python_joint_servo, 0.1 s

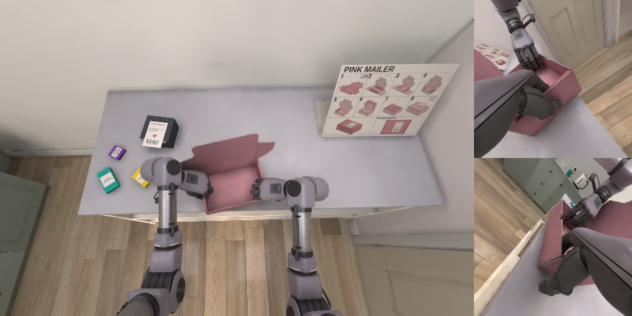R joints -7 -9 110 31 -93 -88, 367 -118 810, 17 4 -98, 4 100 5, 60, tips 15 9 125, 24 84 125, 5 84 125, -14 84 121, -36 84 109. L joints 5 -6 99 34 -108 -81, 375 130 817, -10 -2 -99, 7 100 -3, 1, tips 27 -52 120, 22 -70 129, 5 -65 129, -12 -61 127, -32 -65 111. Torso joints 597. Base. Camera 216 -2 1604, 36 -1 -93, -3 -100 0
right.servo_j([-0.116, -0.151, 1.920, 0.541, -1.621, -1.539])
right.gripper.move(0.060)
right.move_thumb(0.015, 0.009, 0.125)
right.move_index(0.024, 0.084, 0.125)
right.move_middle(0.005, 0.084, 0.125)
right.move_ring(-0.014, 0.084, 0.121)
right.move_little(-0.036, 0.084, 0.109)
left.servo_j([0.089, -0.103, 1.726, 0.600, -1.887, -1.419])
left.gripper.move(0.001)
left.move_thumb(0.027, -0.052, 0.120)
left.move_index(0.022, -0.070, 0.129)
left.move_middle(0.005, -0.065, 0.129)
left.move_ring(-0.012, -0.061, 0.127)
left.move_little(-0.032, -0.065, 0.111)
torso.move(0.597)
base.move(0.000, 0.000, 0.000)

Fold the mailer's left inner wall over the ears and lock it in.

right.servo_j([-0.117, -0.151, 1.920, 0.541, -1.620, -1.542])
right.move_middle(0.005, 0.084, 0.126)
left.servo_j([0.147, -0.097, 1.653, 0.598, -1.871, -1.415])
left.gripper.move(0.000)
left.move_thumb(0.027, -0.078, 0.103)
left.move_index(0.021, -0.054, 0.126)
left.move_middle(0.005, -0.058, 0.126)
left.move_ring(-0.011, -0.054, 0.125)
left.move_little(-0.032, -0.066, 0.111)
